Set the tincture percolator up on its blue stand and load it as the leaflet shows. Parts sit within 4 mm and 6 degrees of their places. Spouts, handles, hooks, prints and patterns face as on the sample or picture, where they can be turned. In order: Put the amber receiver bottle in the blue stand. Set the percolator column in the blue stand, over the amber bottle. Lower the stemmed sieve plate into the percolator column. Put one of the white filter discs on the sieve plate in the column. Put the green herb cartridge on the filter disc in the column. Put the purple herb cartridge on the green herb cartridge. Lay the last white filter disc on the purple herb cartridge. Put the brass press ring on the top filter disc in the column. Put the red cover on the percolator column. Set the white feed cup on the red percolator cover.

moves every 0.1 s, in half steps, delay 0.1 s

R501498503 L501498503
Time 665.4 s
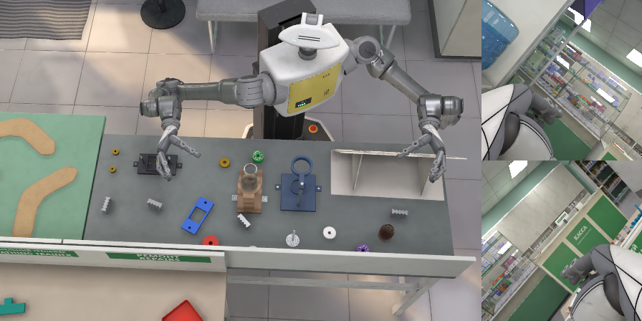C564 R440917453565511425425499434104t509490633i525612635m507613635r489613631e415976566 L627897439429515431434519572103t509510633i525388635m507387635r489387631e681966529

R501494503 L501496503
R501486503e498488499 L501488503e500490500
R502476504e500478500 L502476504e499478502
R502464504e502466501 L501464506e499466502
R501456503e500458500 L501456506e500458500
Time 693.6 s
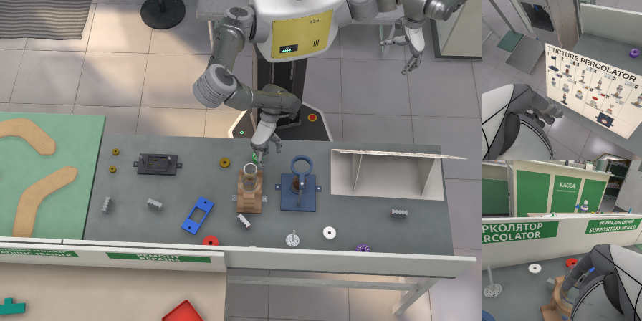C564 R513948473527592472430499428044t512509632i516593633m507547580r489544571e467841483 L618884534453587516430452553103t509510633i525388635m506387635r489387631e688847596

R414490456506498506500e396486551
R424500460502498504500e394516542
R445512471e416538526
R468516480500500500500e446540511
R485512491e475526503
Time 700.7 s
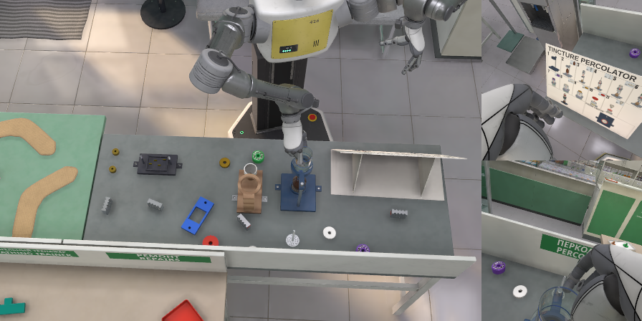C564 R543937470533594493480500402034t514516626i516585627m507549567r489546560e468832487 L618884534453587516430452553103t509510633i525388635m506387635r489387631e688847596

R496528502t499510498i501490498e511522486
Rt500503500i501497500
Rt500500501i500500501
R498498503t500500501i500501501
Rt500500501i500501501
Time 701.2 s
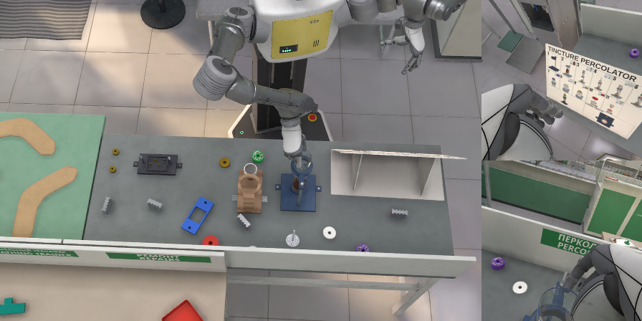C564 R543942470533594493480500402037t513514627i516586628m507549567r489546560e470837484 L618884534453587516430452553103t509510633i525388635m506387635r489387631e688847596

Rt500499502i500501502
Rt499497504i500503504
Rt499495504i500504504m500499504r500499503
Rm500498507r500499506
R497496501i500502501m500499509r500499507
R496480502m500500507r500499506
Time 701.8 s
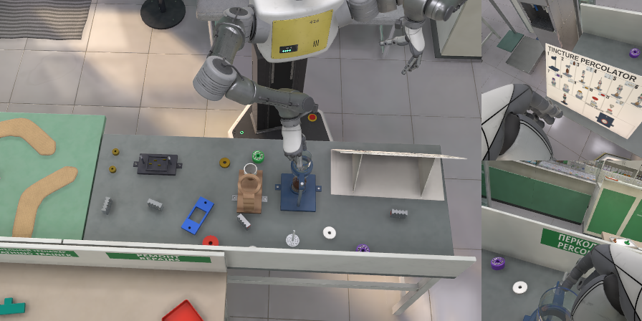C564 R543942470533594493480500402043t512510632i516591633m507547573r489545564e470837484 L618884534453587516430452553103t509510633i525388635m506387635r489387631e688847596

R496462502m500500505r500499505
R497454501m500500503r500499503
R496454495t501502498i500499498m500500502r500499502
R491464480501502498500t501505495i500495495
R485476463501506498500t502508492i500492492
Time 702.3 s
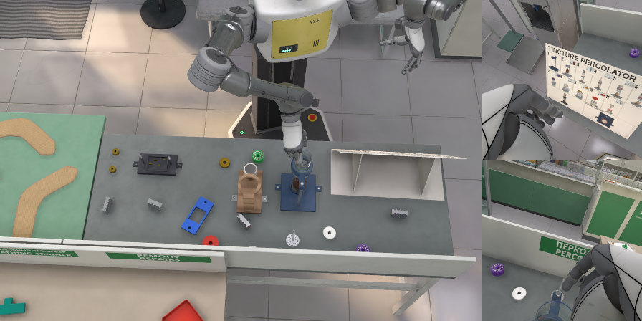C564 R543932469533594493480499402042t512511631i516591632m507547580r489544571e467831488 L618884534453587516430452553103t509510633i525388635m506387635r489387631e688847596

R477492439500508500500t502509492i500491492e478500505
R472504419500508500500t502510495i501491495e479510499
R472524412498510499500t501508498i501490498
R473542415498510499500i501489500
R475562423498508499500t500503500i500496500
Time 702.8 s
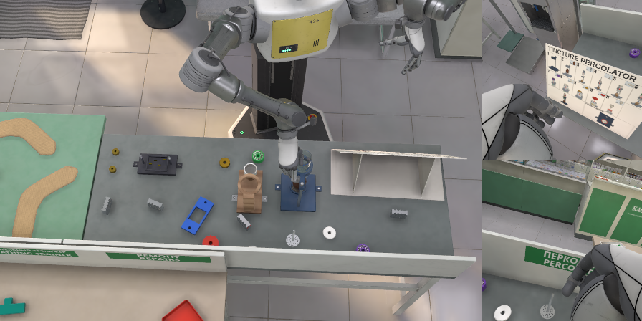C564 R538934450533594491473500404021t515524622i517575623m507547580r489543571e461832488 L618884534453587516430452553103t509510633i525388635m506387635r489387631e688847596

R478574430499508497500t500503500i500496500
R482580435498508499500t501505500e521562466
R485582437498508499500e526564466
R487584438498506499500t501505500i500498500e524570468
R487584438498506499500t500502499i500497499e522572472
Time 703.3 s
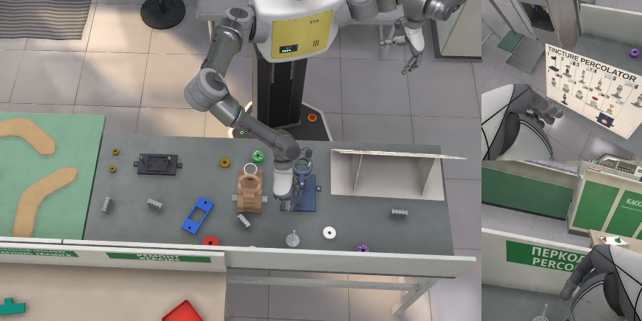C564 R534954431533594489466501406013t516530622i518570623m507547580r489543571e463847481 L618884534453587516430453553103t509510633i525388635m506387635r489387631e688847596

R487582440t500501500i500499500e526574474
R489578446498504499500t500502500i500498500e525568478
R493566463t500506499i501495498m500500498r500500498
R498548477t500501500i500499500m500500501r500500501
R501524491i500502501m500500501r500500501
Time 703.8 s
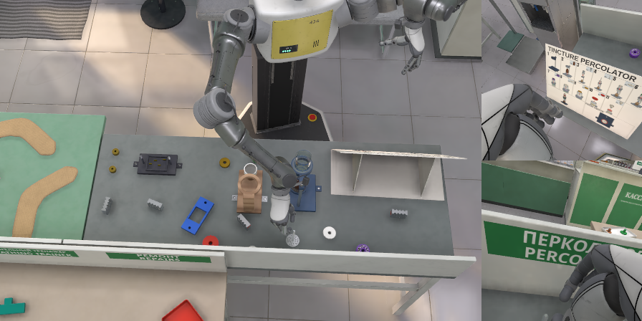C564 R531973417533594488464501407006t517535622i519566622m507547579r489543570e469863475 L618884534453587516430452553103t509510633i525388635m506387635r489387631e688847596

R500508500
hold
hold
R503510499
R506522499
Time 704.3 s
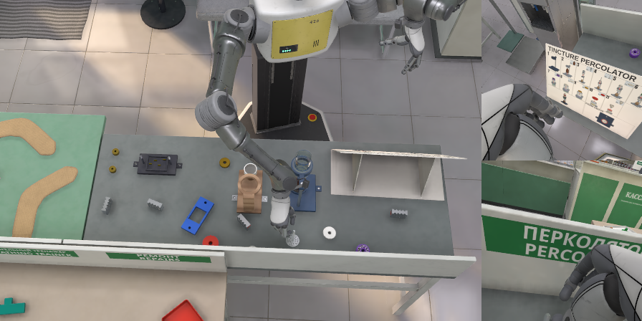C564 R532975417533593487464500407009t517533622i518569624m507547580r489543571e470867474 L618884534453587516430452553103t509510633i525388635m506387635r489387631e688847596

R508532498500502500500
R510534499
R508528498
R506520499
R502512501
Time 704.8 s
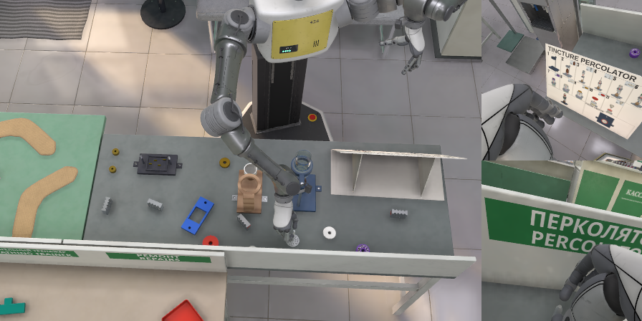C564 R534983415533594487463500407009t517533622i518569624m507547580r489543571e473873473 L618884534453587516430452553103t509510633i525388635m506387635r489387631e688847596

hold
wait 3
Rt500501501i500498500
Rt500504501i500495500
Rt501505500i500495500
Rt501506500i500494500
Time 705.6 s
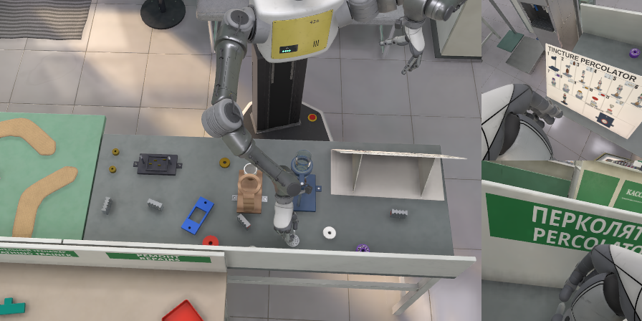C564 R535984415533594487463500407007t517534623i518567624m507547580r489543571e474875473 L618884534453587516430452553103t509510633i525388635m506387635r489387631e688847596

Rt501506500i501494500
Rt501505500i501494500
Ri500499500
R499498502t500503499i500497498m500500499r500500499
Rt500503498m500500497r500500497
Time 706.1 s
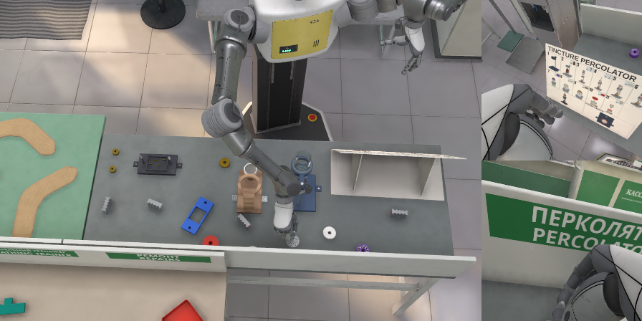C564 R534984415533594487463500407000t518540623i519562625m507547580r489543571e474875473 L618884534453587516430452553103t509510633i525388635m506387635r489387631e688847596

Rt501504499i501495498
Rm500500497r500500497
hold
hold
R496486502
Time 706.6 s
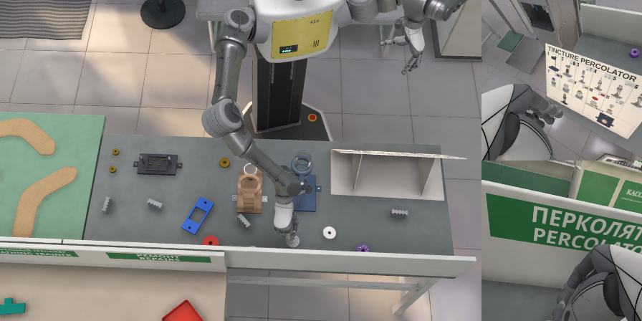C564 R535984415533594487463500407000t518541623i519561624m507547576r489543568e474875473 L618884534453587516430452553103t509510633i525388635m506387635r489387631e688847596

R498472503
R499450509m500500499r500501499
R500430514500498500500
R500412526e484430514
R502402534500496500500e484422518
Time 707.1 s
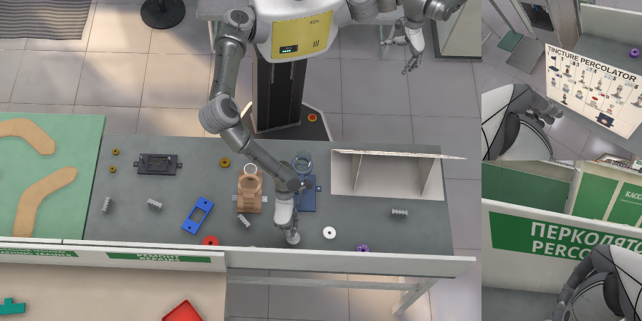C564 R535975417533593487463500407000t518541623i519561625m507547575r489544567e472868474 L618884534453587516430452553103t509510633i525388635m506387635r489387631e688847596

R502398542
R504396543502496501500
R503398544
R505398545503496499500
R504398547e478430536
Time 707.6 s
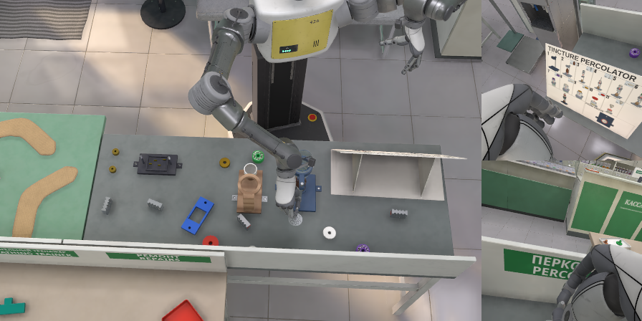C564 R536950426533594487465500406000t518541623i519561625m507547575r489544566e465848480 L618884534453587516430452553103t509510633i525388635m506387635r489387631e688847596

R504398547500496500500e479432538
R504400550500496500500e479438538
R507404554502496501500e477444540
R507408561502496501500e479446541
R511416570e482452541
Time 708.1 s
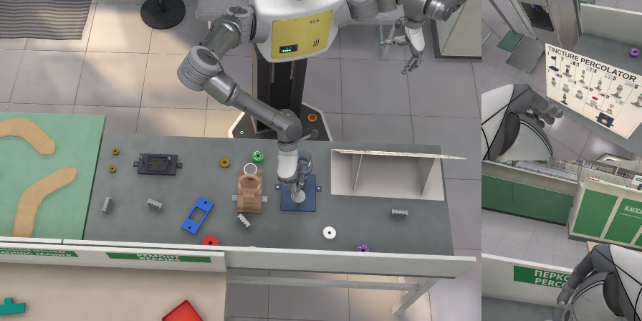C564 R537924439533594488468500405000t518541623i519561625m507547575r489544566e459830490 L618884534453587516430452553103t509510633i525388635m506387635r489387631e688847596

R512432583501496498500e490456536
R516452592501494498500e498462529
R518476596e512470519
R517498590502496501500e524480508
R513516567502496501500e527492498
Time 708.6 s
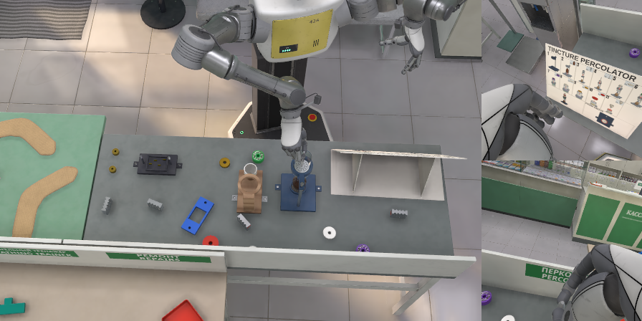C564 R540910460535593490472500404000t518541623i519561625m507547575r489544566e457819499 L618884534453587516430452553103t509510633i525388635m506387635r489387631e688847596

R508522540
R502516520
hold
hold
hold
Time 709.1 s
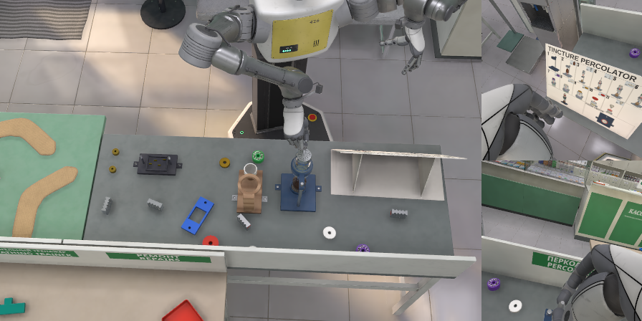C564 R543913470534594491473500404000t518541623i519561625m507547575r489544566e461818499 L618884534453587516430452553103t509510633i525388635m506387635r489387631e688847596

R499508502499500502500
R499520502
R499528502
R499530502
R496538502497500501500
